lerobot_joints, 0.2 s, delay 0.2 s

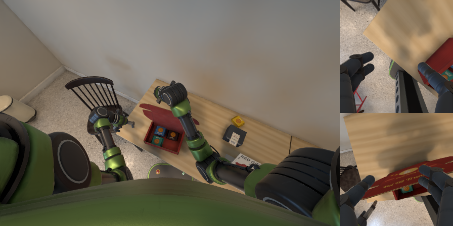R joints -37 8 121 5 -83 154, 478 53 1150, 26 -7 -96, -50 -86 -8, 78, tips 0 -48 145, 12 47 146, -12 47 147. L joints 31 -8 105 40 -105 82, 382 322 943, 0 0 -100, 26 -96 0, 78, tips 0 48 145, 12 -48 147, -12 -47 147. Torso joints 798. Base. Camera 96 6 1783, 44 3 -90, 7 -100 0
{"right_j1.pos": -36.8, "right_j2.pos": 7.8, "right_j3.pos": 121.5, "right_j4.pos": 5.3, "right_j5.pos": -83.0, "right_j6.pos": 153.6, "right_grip.pos": 62, "right_thumb_x.pos": 0.0, "right_thumb_y.pos": -47.7, "right_thumb_z.pos": 145.3, "right_index_x.pos": 11.5, "right_index_y.pos": 47.2, "right_index_z.pos": 146.4, "right_middle_x.pos": -11.5, "right_middle_y.pos": 47.2, "right_middle_z.pos": 146.8, "left_j1.pos": 30.9, "left_j2.pos": -8.3, "left_j3.pos": 105.2, "left_j4.pos": 40.0, "left_j5.pos": -105.3, "left_j6.pos": 82.3, "left_grip.pos": 62, "left_thumb_x.pos": 0.0, "left_thumb_y.pos": 47.5, "left_thumb_z.pos": 145.2, "left_index_x.pos": 11.5, "left_index_y.pos": -47.5, "left_index_z.pos": 146.6, "left_middle_x.pos": -11.5, "left_middle_y.pos": -47.3, "left_middle_z.pos": 146.8, "t1.pos": 798.2, "forward.pos": 0.0, "left.pos": 0.0, "turn_left.pos": 0.0}

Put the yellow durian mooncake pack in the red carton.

{"right_j1.pos": -22.5, "right_j2.pos": 0.3, "right_j3.pos": 122.8, "right_j4.pos": 13.5, "right_j5.pos": -79.3, "right_j6.pos": 146.0, "right_grip.pos": 62, "right_thumb_x.pos": 0.0, "right_thumb_y.pos": -47.7, "right_thumb_z.pos": 145.3, "right_index_x.pos": 11.5, "right_index_y.pos": 46.7, "right_index_z.pos": 146.1, "right_middle_x.pos": -11.5, "right_middle_y.pos": 47.2, "right_middle_z.pos": 147.0, "left_j1.pos": 30.9, "left_j2.pos": -8.3, "left_j3.pos": 105.2, "left_j4.pos": 40.0, "left_j5.pos": -105.3, "left_j6.pos": 82.3, "left_grip.pos": 62, "left_thumb_x.pos": 0.0, "left_thumb_y.pos": 47.8, "left_thumb_z.pos": 145.2, "left_index_x.pos": 11.5, "left_index_y.pos": -47.2, "left_index_z.pos": 146.6, "left_middle_x.pos": -11.5, "left_middle_y.pos": -47.0, "left_middle_z.pos": 146.8, "t1.pos": 798.2, "forward.pos": 0.1, "left.pos": 0.0, "turn_left.pos": 0.0}
